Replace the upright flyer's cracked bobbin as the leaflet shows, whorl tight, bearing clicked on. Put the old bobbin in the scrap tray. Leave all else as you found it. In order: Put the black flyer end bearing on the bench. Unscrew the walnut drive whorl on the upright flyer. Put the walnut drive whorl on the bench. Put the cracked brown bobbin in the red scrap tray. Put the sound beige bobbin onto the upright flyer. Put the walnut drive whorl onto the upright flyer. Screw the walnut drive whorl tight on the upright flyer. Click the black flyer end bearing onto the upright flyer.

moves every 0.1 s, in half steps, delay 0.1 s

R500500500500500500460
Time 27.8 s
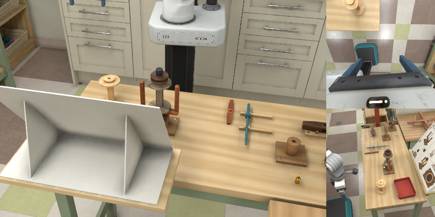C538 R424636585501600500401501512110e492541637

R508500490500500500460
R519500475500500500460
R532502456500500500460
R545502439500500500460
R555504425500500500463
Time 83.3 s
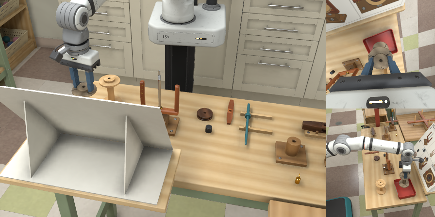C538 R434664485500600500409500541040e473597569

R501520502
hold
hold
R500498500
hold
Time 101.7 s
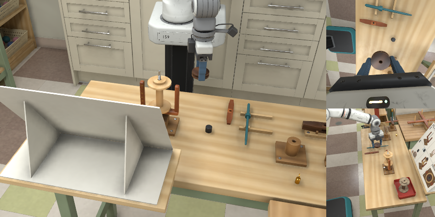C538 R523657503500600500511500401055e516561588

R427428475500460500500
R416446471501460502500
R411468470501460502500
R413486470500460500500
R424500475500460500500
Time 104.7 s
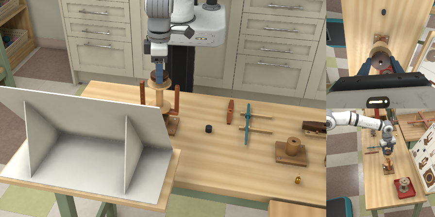C538 R492657493500600500480500402055e502568580

R500502500499618498500
R500502500500618500500
R500502500498618501500
R500502500498616501500
R500502500498616501500
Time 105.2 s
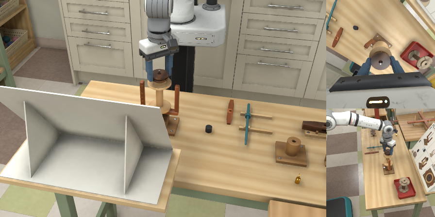C538 R492657493500600500405500468055e502568580

R500502500498618501500
R500502500498618501500
R500502500498616501500
R500502500500616500500
R500502500500618500500
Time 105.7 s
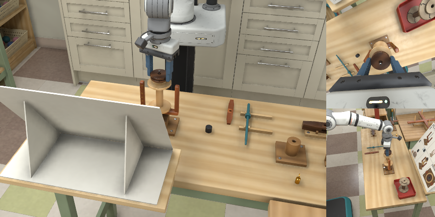C538 R492657493500600500425500566055e502568580

R500502500500618500500
R500502500497616499500
R500502500497616499500
R500502500499618498500
R500502500497618499500
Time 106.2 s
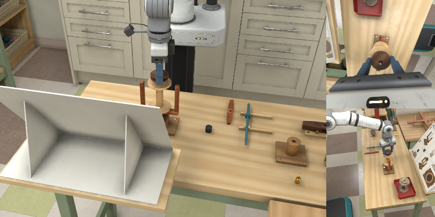C538 R492657493500600500519500598055e502569580

R500502500498616501500
R500502500498616501500
R500502500498610501500
R500502500498572501500
hold
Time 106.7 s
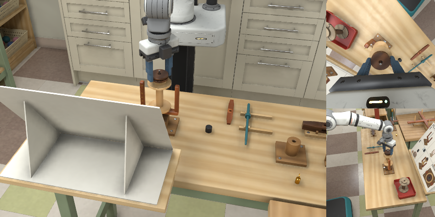C538 R492657493500600501590499544055e502569580

R500502500498504501500
hold
R500502500498500501510
R500502500498500501508
hold
hold
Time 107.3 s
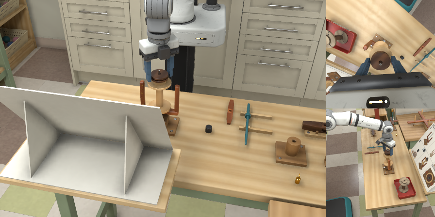C538 R492658493500600500591500542063e502568580

R500498500500492500500
R500500500500454500500
R500500500500414500500
R501500502501392502500
R501498502501390502500
